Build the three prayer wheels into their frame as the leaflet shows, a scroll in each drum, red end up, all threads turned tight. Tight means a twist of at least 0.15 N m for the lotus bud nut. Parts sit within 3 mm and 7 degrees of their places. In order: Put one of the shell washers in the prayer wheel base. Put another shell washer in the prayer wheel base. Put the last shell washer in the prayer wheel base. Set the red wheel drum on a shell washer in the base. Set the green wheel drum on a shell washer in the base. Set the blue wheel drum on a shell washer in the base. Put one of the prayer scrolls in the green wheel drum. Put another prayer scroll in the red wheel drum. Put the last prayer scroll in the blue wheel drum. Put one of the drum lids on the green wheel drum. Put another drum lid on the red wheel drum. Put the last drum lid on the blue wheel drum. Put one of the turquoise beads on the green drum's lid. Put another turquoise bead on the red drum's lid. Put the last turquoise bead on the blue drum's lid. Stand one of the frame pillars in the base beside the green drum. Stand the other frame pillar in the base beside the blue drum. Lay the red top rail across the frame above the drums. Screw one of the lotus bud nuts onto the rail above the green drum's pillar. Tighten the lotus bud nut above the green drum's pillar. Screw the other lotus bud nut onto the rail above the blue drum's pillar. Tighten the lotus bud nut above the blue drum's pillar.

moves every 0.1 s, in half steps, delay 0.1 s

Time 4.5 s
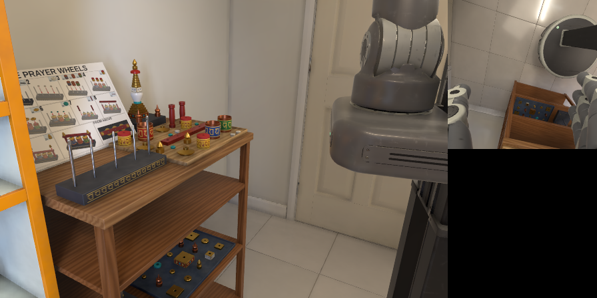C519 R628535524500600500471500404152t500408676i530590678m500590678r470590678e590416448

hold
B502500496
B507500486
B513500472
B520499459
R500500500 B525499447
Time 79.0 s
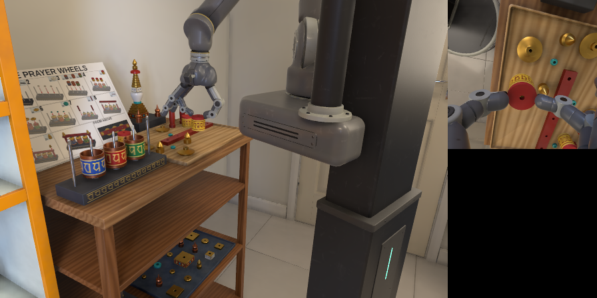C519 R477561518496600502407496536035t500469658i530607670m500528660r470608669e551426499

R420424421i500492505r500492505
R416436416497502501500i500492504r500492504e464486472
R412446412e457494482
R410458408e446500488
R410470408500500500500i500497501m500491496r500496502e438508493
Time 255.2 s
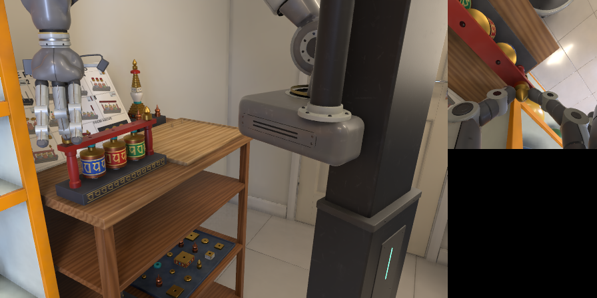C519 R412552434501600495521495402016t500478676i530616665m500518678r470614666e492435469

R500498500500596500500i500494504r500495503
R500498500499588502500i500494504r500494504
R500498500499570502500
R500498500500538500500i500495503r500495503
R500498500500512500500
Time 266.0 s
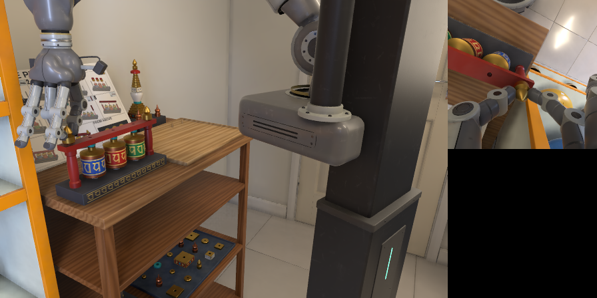C519 R412553434499600496467495406016t500479676i530604673m500518677r470604673e494433464

R500498500499558502500
R500500500500526500500
hold
hold
R501500498500484500500t500509497i500505497m500488495r500505497
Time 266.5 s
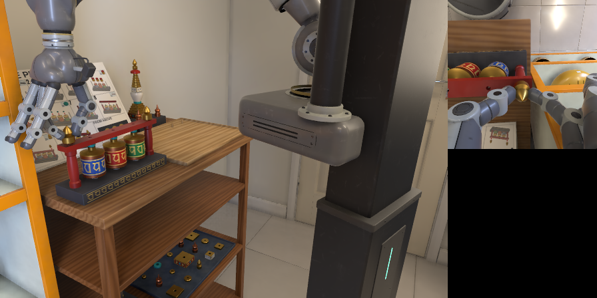C519 R412553434497600496443495418016t500479676i530602674m500518678r470602674e495431462

R501500498500466500500t500503499i500502499m500496499r500502499
R500500500500448500500t500499500i500501500m500501500r500501500
R500500500500432500500t500498500i500499501m500502500r500499501
R500500500500418500500t500497500m500503500
R498500499500406500500t500497500m500503500
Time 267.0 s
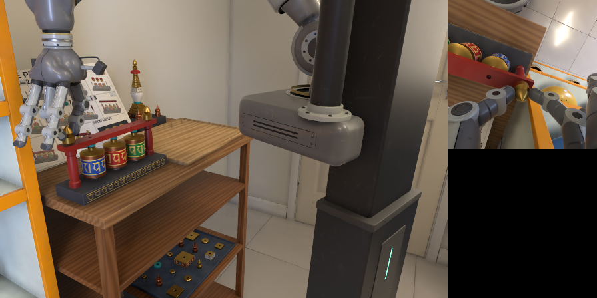C519 R413553434499600495486495401020t500476676i530604673m500520678r470604673e494433465

R500500500500402500500i500504498m500503500r500503498
R500500500500400500500t500499500i500509495r500508495
R500500500500408500500i500510494r500510494
R499500502500422500500i500510493m500501500r500515490
R500502500501446498500i500511491
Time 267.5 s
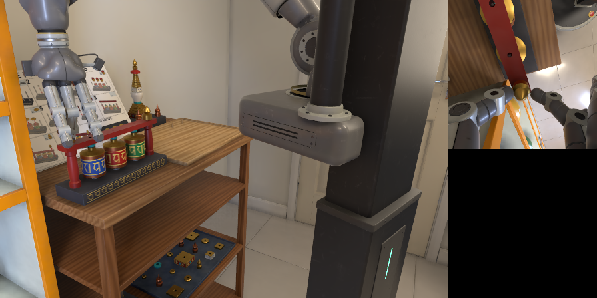C519 R412553434503600496574495433026t500474676i530611669m500523678r470610669e491439473

Ri500509493r500507495
R500500500500496500500i500509492r500509492
Ri500507494r500508494
Rt500501500i500506495m500499500r500507494
R502500501500504500500t500505500i500503497m500495500
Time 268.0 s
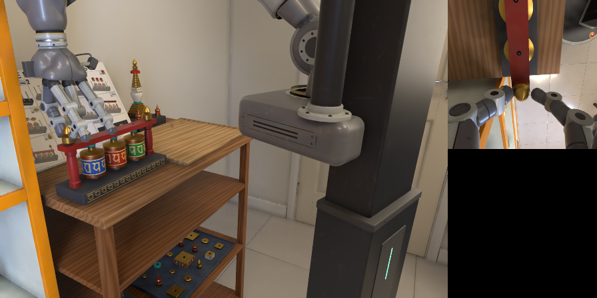C519 R412553434504600497581495441026t500474676i530624658m500524678r470623658e490439473

R502498501500506500500
R500498500500508500500t500505500m500495500
R501500498500512500500t500499500m500495500
R503500499500530500500t500503499m500496499r500499501
R503500499500554500500t500508497i500497503m500490496r500496503
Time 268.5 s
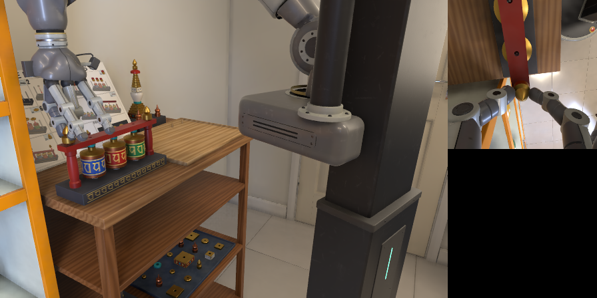C519 R412553434504600496571495430019t500476676i530624657m500519679r470625657e491438472

R502500501500576500500t500513495i500494505m500484493r500492507
R500500500500590500500t500513495i500493506m500484493r500492506
R500498500500598500500i500492506r500492506
R500498500500600500500i500492506m500484494r500492506
R500498500499598502500i500492506r500492505
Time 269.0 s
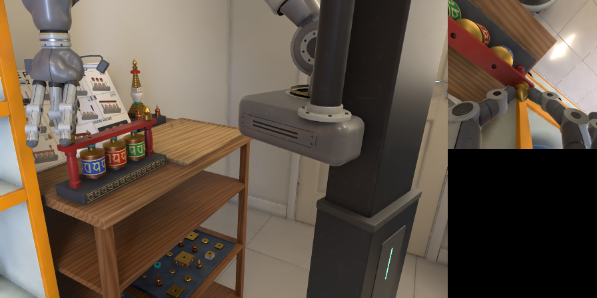C519 R412553434500600495503495400016t500478675i530616663m500518678r470615665e493435468

R500498500499588502500t500512496i500492505r500492505
R500498500500572500500i500492505r500492505
R500500500500542500500i500492505r500492505
Ri500492505r500492505
Ri500492504
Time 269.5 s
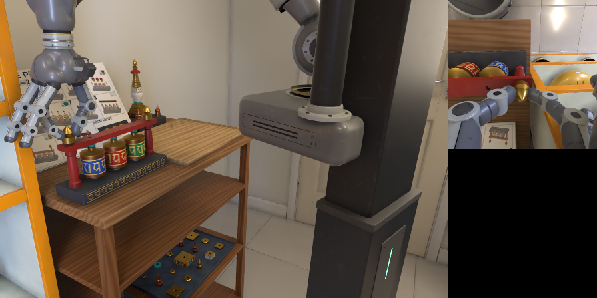C519 R412553434497600496443495418016t500478676i530604671m500518678r470603673e495431462

Ri500492504
R500498500500498500500t500509497i500496502m500488495r500499500
R500498500500484500500t500503499i500502499m500496499r500501499
R500500500500468500500t500499500i500505498m500501500
R500500500500450500500t500498500m500502500
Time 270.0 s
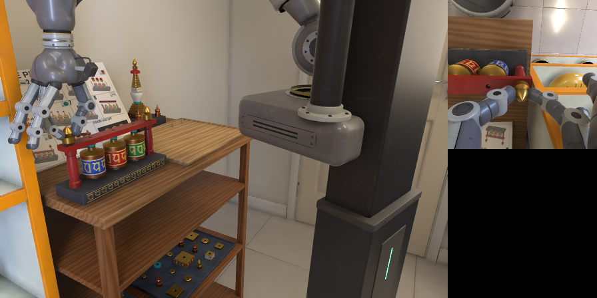C519 R412553434497600496451495413017t500478676i530598675m500518678r470599675e495432462

R500500500500434500500t500497500m500503500
R500500500500418500500t500497500m500503500
R500500500500406500500
R500500500500400500500t500499500i500508495m500503500r500510495
R500500500500400500500i500515490r500516490
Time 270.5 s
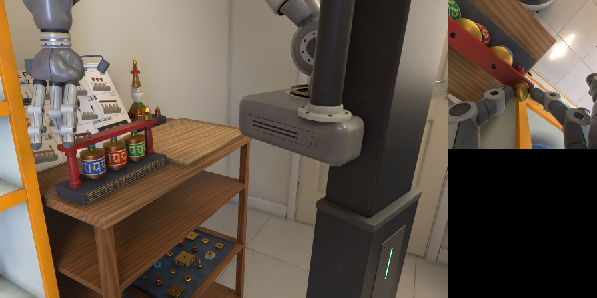C519 R412552434501600495533495406025t500474676i530603673m500523678r470602673e492436469

R500500500500408500500i500516489r500515490
R502500501500422500500i500514489
R502502501501448498500i500509493r500507495
R500500500500478500500i500506495r500507495e495508508
R500500500500496500500i500504497
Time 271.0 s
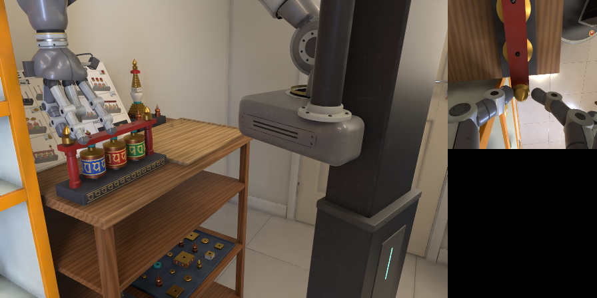C519 R413553434504600497581495441026t500474676i530623658m500524678r470616665e490439474

Rr500505496
Rt500501500m500499500r500507494
R498500499500502500500t500505500m500495500
R500500500500506500500
R502500501500508500500t500505500m500495500
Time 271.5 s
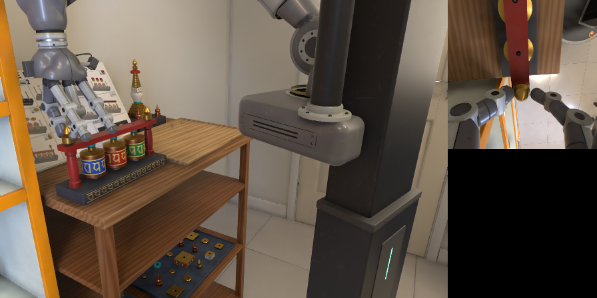C519 R412553434504600497579495440021t500477676i530625657m500521678r470624658e490439474

R503498499500512500500t500499500m500495500
R501500498500530500500t500502499m500498499
R501500498500554500500t500507498i500498502m500492497r500499501
R502500501500576500500t500512496i500494505m500486494r500495505
R502500501500592500500t500513495i500492507m500484493r500491508
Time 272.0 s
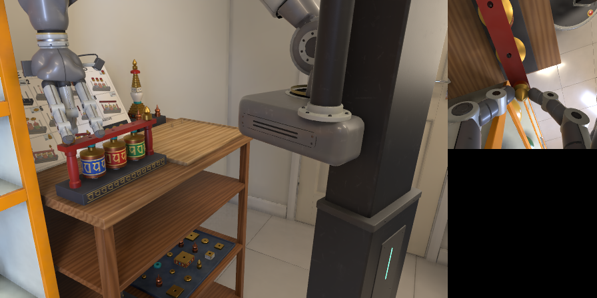C519 R412553434503600496556495417017t500477676i530624658m500518678r470624658e491438472

R502498501500598500500i500492506
R501498498500598500500t500512496i500492506m500484494r500492506
R501498498500598500500i500492506r500492506
R501498498500588500500i500492505r500492505
R501498498500572500500i500492505r500493505
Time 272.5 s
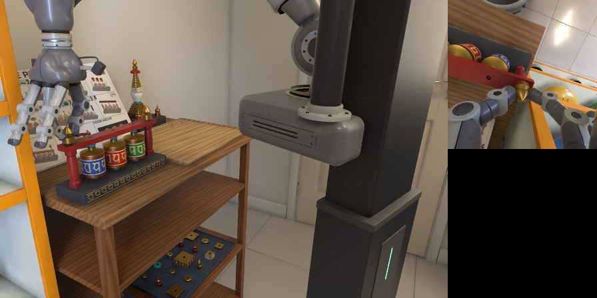C519 R412553434499600495467495406016t500479676i530612667m500518678r470612668e494433465

R501498498499542502500i500493504
R501498498499514502500i500492504r500496502
Ri500493504r500501499
Ri500493503r500502499
R500498500500496500500t500509497i500496502m500487495r500499500
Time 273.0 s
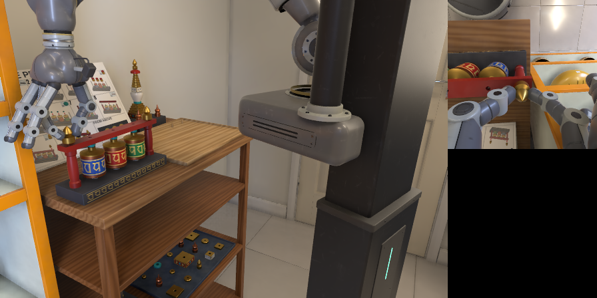C519 R412553434497600496443495418016t500479676i530600674m500518678r470606671e495431462

R500498500500484500500t500503499i500501499m500496499r500497502
R501498498500468500500t500499500i500504498m500501500
R501498498500448500500t500498500i500504498m500502500
R500500500500432500500t500497500m500503500
R499500502500418500500t500497500m500503500
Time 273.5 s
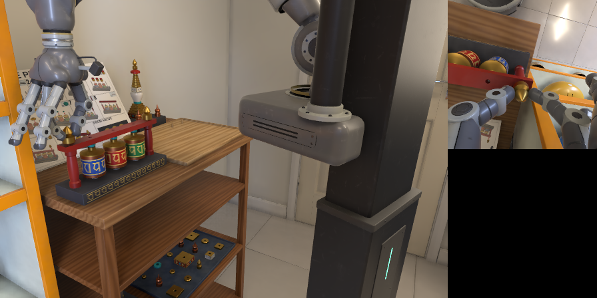C519 R413553434498600495471495404020t500476676i530601673m500520678r470604673e494432464

R499500502500406500500
R500502500500402500500i500502499m500502500r500502499
R500500500500402500500i500512493m500502500r500510493
R500500500500408500500i500516490r500514490
R500500500500420500500i500516489
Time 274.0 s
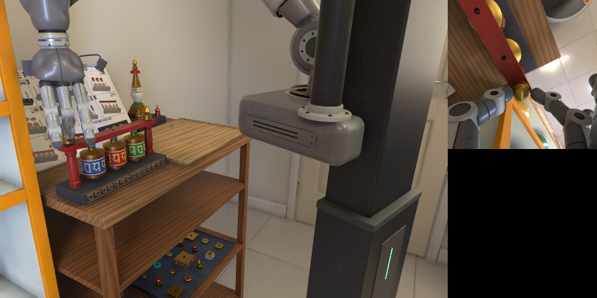C519 R412553434503600496564495423026t500473676i530611668m500523678r470610669e491438472

R503500499500448500500i500512491r500509493
R500500500500480500500i500508493
R500500500r500505496
Ri500502498r500505496
Rt500502500m500499500r500507493
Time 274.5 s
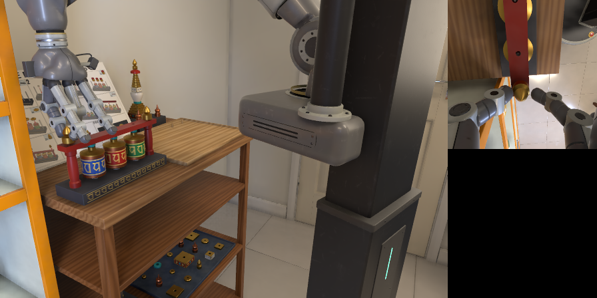C519 R412553434504600496581494441027t500473676i530620661m500524678r470618663e490439474

R502500501502502501500t500506500m500495500
R500500500502504501500
R500500500500508500500t500506500m500495500
R500500500498512499500t500500499m500495500
R503500499500530500500t500504499m500496499
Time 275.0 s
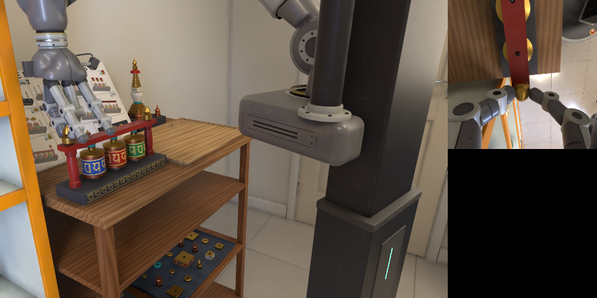C519 R412553434504600496577495436019t500477677i530622659m500519679r470619662e490439473

R503500499500556500500t500508497i500499500m500490496r500503498
R500500500500576500500t500513495i500496503m500484493r500499501
R500500500500590500500t500514495i500493506m500483493r500494504
R503498499500598500500i500494505m500483493r500491507
R501498498500600500500i500495503r500492506
